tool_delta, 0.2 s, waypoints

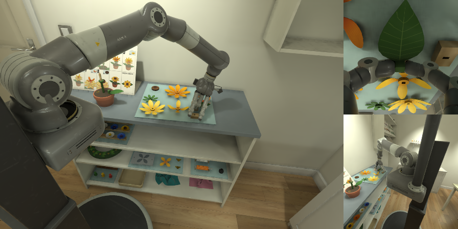R 158 574 824, -31 95 -2, -8 -5 -100, 10, tips 0 -19 157, 30 112 167, 0 14 160, -30 112 167. Base. Camera 608, 3 62 79, 100 -5 0

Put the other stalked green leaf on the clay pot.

R497500490500500500490t500505498i500492505m500493496r500492505 B500500500
